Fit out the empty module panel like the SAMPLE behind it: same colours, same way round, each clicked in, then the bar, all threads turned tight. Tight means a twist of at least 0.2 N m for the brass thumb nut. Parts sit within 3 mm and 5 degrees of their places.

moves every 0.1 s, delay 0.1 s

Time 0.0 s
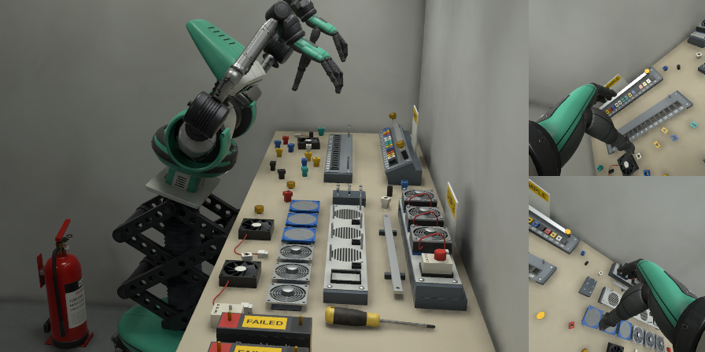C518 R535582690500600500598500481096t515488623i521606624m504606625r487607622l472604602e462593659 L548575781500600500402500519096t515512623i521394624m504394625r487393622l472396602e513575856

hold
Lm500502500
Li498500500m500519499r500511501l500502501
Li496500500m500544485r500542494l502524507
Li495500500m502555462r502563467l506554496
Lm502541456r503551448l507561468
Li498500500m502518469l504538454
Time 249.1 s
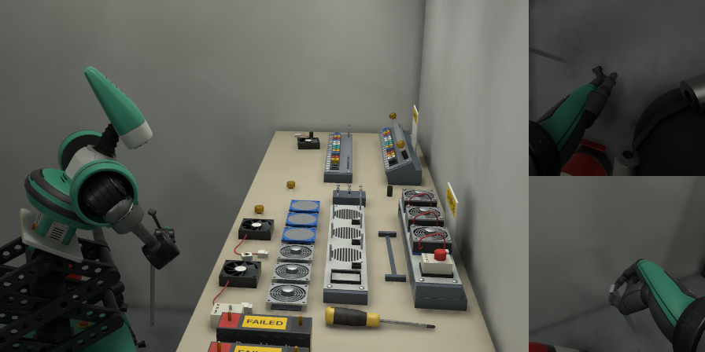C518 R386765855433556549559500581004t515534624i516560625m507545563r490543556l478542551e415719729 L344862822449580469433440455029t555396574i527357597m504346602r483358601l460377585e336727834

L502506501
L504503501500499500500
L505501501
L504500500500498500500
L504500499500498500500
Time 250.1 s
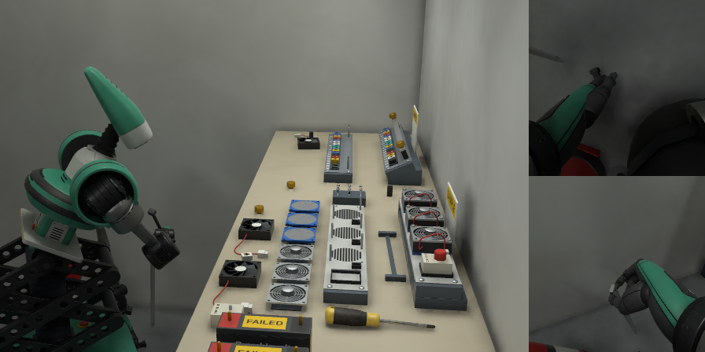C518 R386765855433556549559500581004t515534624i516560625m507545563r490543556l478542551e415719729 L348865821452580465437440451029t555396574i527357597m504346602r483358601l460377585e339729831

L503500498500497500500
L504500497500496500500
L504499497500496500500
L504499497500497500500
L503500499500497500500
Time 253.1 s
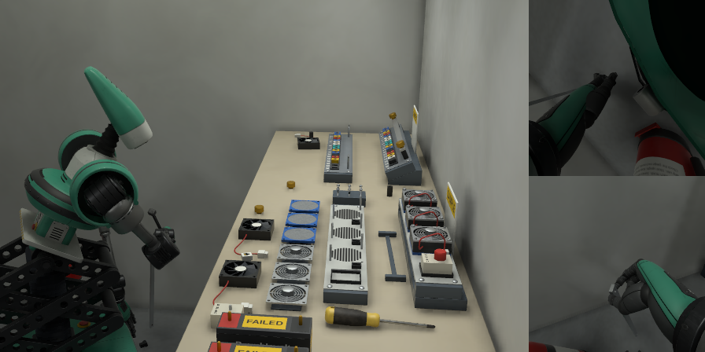C518 R386765855433556549559500581004t516534624i516560625m507545563r490543556l478542551e415719729 L341849837441569541428431512029t555396574i527357597m504346602r483358601l460377585e338719847

L508495520506535507500e514499503
L511495518506535506500e512499503
L513495516505535506500e510499502
L516494514505535506500e510498501
L517494513506535506500e511499500
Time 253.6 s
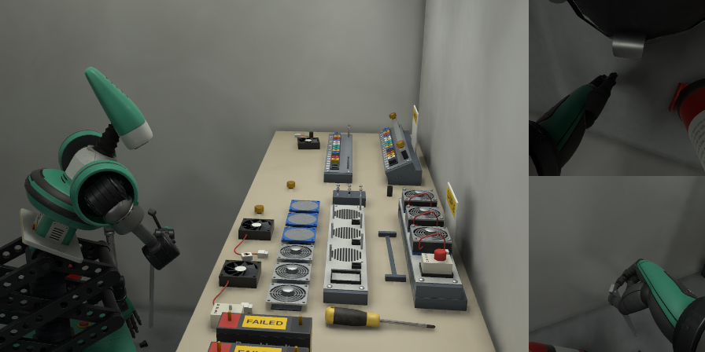C518 R386765855433556549559500581004t516534624i516560625m507545563r490543556l478542551e415720729 L348846849474558577455422544029t555396574i527357597m504346602r483358601l460377585e344718849

L518495509506535506500
L519496507506535506500
Rt502525490 L521496505506535506500
L521496502506534506500
L520499500505532505500e504501498
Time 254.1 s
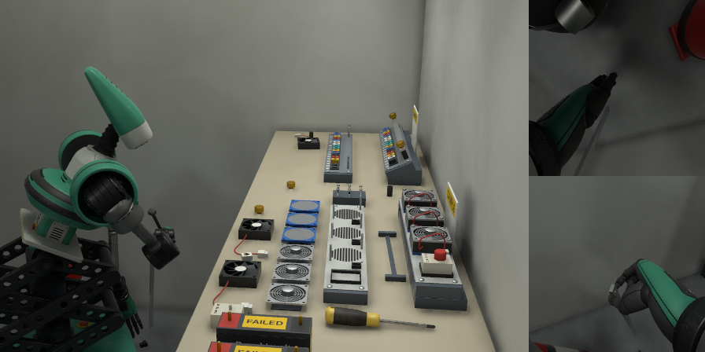C518 R386765855433556549559500581004t516534624i516560625m507545563r490543556l478542551e415719729 L360844853522549584496414551029t555396574i527357597m504346602r483358601l460377585e350718848

L518503498504530505500e500503496
L516507498504526504500e498506492
L515510497503523504500e502508489
L513512496503521503500e504509488
L512511496503519502500e502509488
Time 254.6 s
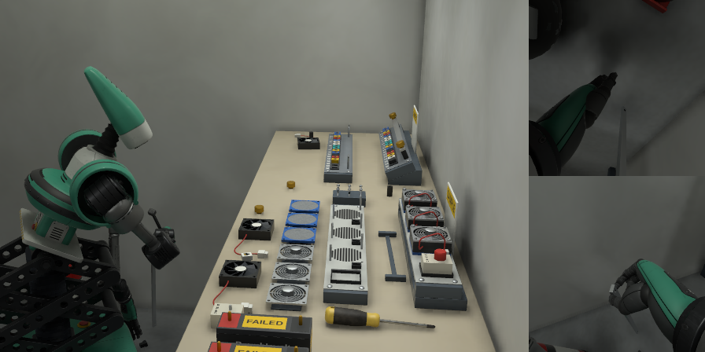C518 R386765855433556549559500581004t515534624i516560625m507545563r490543556l478542551e415719729 L371847851557546568526411539029t555396574i527357597m504346602r483358601l460377585e350721844

L507509497502514502500e499507490
L505505498501509501500e498504493
L503502499500504501500e498502497
Le499500499
L499500500500500500500
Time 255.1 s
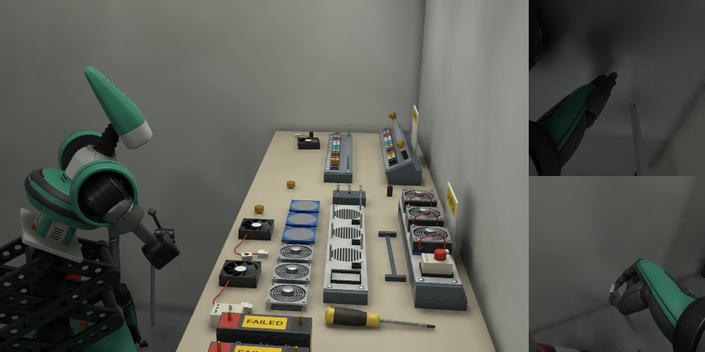C518 R386765855433556549559500581004t515534624i516560625m507545563r490543556l478542551e415719729 L375850849567546558534411531029t555396574i527357597m504346602r483358601l460377585e350723841

hold
hold
hold
hold
L500499501
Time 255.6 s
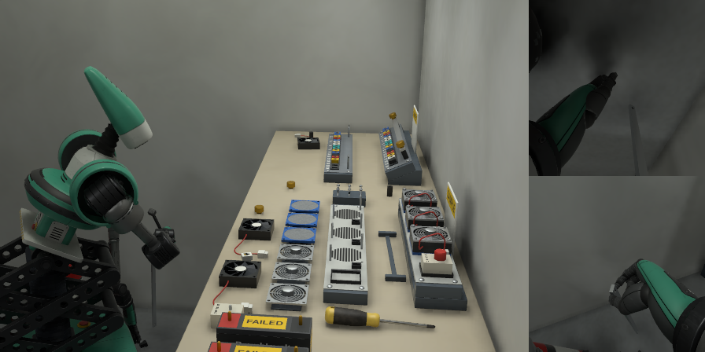C518 R386765855433556549559500581004t514534624i516560625m507545563r490543556l478542551e415719729 L374850849568546558534411531029t555396574i527357597m504346602r483358601l460377585e349723840

hold
Rt505525490
hold
hold
L501502500
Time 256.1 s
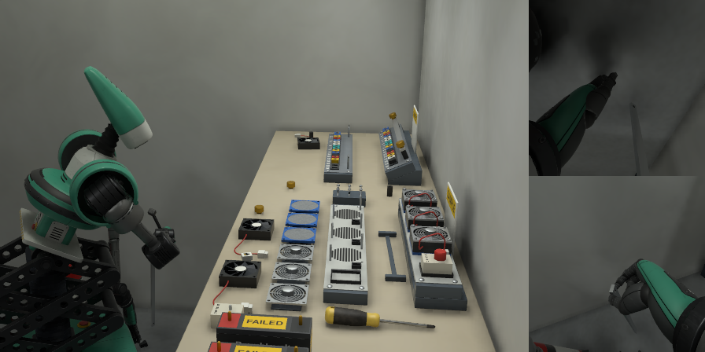C518 R386765855433556549559500581004t515534624i516560625m507545563r490543556l478542551e415719729 L374850850568546558534411531029t555396574i527357597m504346602r483358601l460377585e349723840

L501504500
L501507500
L501509500
L502509499
L502507500
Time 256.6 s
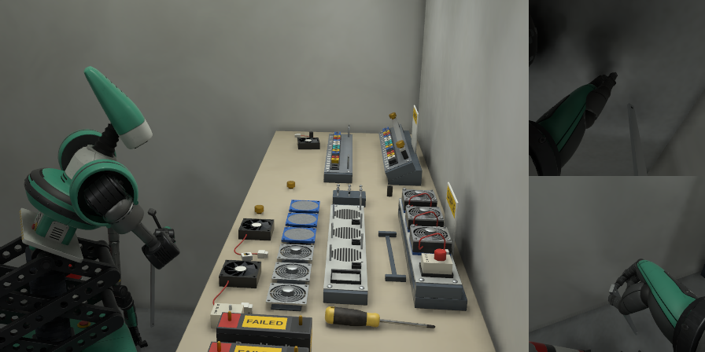C518 R386765855433556549559500581004t516534624i516560625m507545563r490543556l478542551e415719729 L375854850568546558534411531029t555396574i527357597m504346602r483358601l460377585e350726835

L503505501
L503503501
L503501501500499500500
L503500501500498500500
L503500501500496500500
